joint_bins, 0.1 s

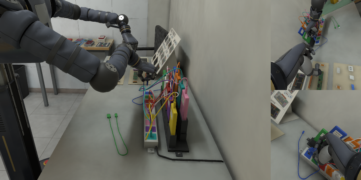R joints 54 5 -82 87 12 -74 81, 542 121 842, 13 14 -98, 98 9 15, 0, tips 17 38 107, 20 53 109, 7 46 63, -10 43 56, -22 42 51. L joints 34 77 -44 101 113 -60 -54, 448 337 913, -5 -9 -99, -44 90 -6, 23, tips 16 -20 107, 17 -72 108, 6 -44 74, -10 -40 66, -22 -39 60. Torso joints 705. Base. Camera 382 -842 1265, 9 90 -44, 100 -9 1

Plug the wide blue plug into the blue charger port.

134 132 121 141 124 127 119 0 128 128 128 128 128 128 128 128 128 128 128 128 128 128 128 129 118 127 118 143 124 128 50 128 128 128 128 129 128 128 128 128 128 128 128 128 128 128 128 128 128 128
